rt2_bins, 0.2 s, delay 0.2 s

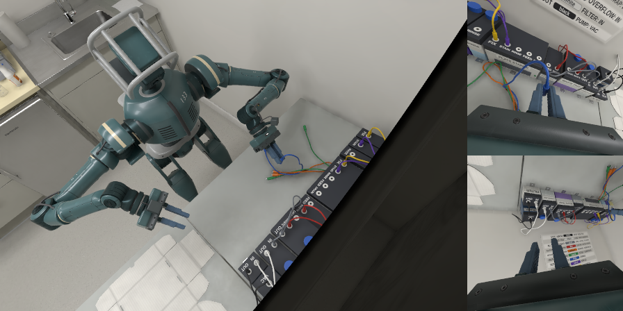R 455 -239 321, 70 41 -58, -50 87 1, 25. L 489 164 204, 78 -8 -62, 6 -98 19, 11. Base. Camera 842 -210 1039, -50 27 -82, 69 70 -19

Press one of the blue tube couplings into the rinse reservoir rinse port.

0 128 128 128 128 128 128 196 149 164 122 135 119 130 255 128 128 128
